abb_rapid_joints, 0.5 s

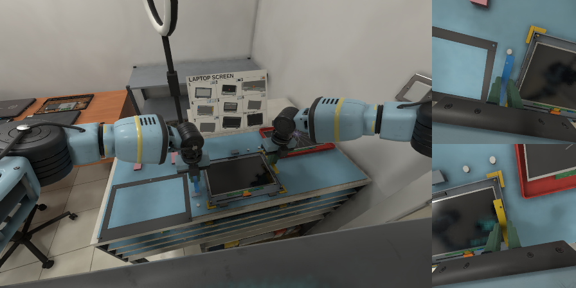R joints 103 45 -118 89 92 -64 39, 491 -300 65, 1 -1 -100, 8 -100 1, 14. L joints 95 10 -108 82 -91 71 -103, 456 19 59, -1 1 -100, 8 -100 -1, 14. Torso joints 511. Base. Head -8 45. Camera 103 -11 588, 70 -10 -71, -14 -99 0
T_ROB_R: MoveAbsJ [102.7,44.6,-118.2,89.4,92.2,-64.3,39.3], vmax, fine, tool0;
T_ROB_R: g_MoveTo 13.8;
T_ROB_L: MoveAbsJ [95.0,10.5,-108.1,82.2,-91.5,71.5,-102.8], vmax, fine, tool0;
T_ROB_L: g_MoveTo 13.8;
Set_torso [510.7];
Set_base [0.0,0.0,0.0];
Set_head [-8.0,44.9];

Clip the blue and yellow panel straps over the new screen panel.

T_ROB_R: MoveAbsJ [102.7,44.6,-118.2,89.4,92.2,-64.3,39.6], vmax, fine, tool0;
T_ROB_R: g_MoveTo 0.2;
T_ROB_L: MoveAbsJ [94.1,2.6,-106.4,72.0,-89.9,73.1,-105.3], vmax, fine, tool0;
T_ROB_L: g_MoveTo 0.0;
Set_base [-0.1,-0.1,0.0];
Set_head [-8.2,45.0];
